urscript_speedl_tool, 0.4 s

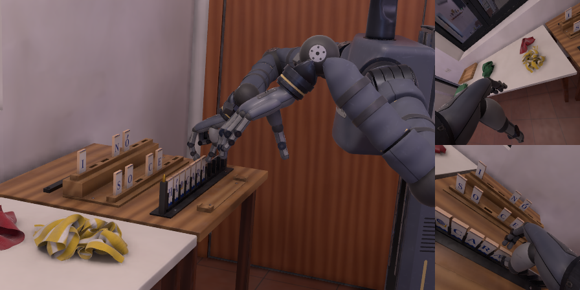R -8 565 2015, -6 100 -3, -94 -4 34, 20, tips 15 29 124, 23 65 126, 7 64 125, -10 42 59, -22 41 54. L 93 361 1343, 0 100 0, 100 0 3, 96, tips 15 12 123, 21 -106 124, 4 -106 125, -13 -107 122, -28 -104 102. Base. Camera 654, 2 25 97, 100 -6 0

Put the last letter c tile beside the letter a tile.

speedl(in_tool([0.044, 0.153, -0.112, 0.01, -0.03, 0.00]), a=5) # right
rq_move(196) # right
set_thumb([0.000, 0.000, 0.000]) # right
set_index([0.000, 0.000, 0.000]) # right
set_middle([0.000, 0.003, 0.000]) # right
set_ring([0.000, 0.000, 0.008]) # right
set_little([0.001, -0.001, 0.006]) # right
speedl(in_tool([0.000, 0.000, 0.000, 0.00, 0.00, 0.00]), a=5) # left
rq_move(0) # left
set_thumb([0.000, 0.000, 0.000]) # left
set_index([0.000, 0.000, 0.000]) # left
set_middle([0.000, 0.000, 0.000]) # left
set_ring([0.000, 0.000, 0.000]) # left
set_little([0.000, 0.000, 0.000]) # left
set_base([0.000, 0.000, 0.000])
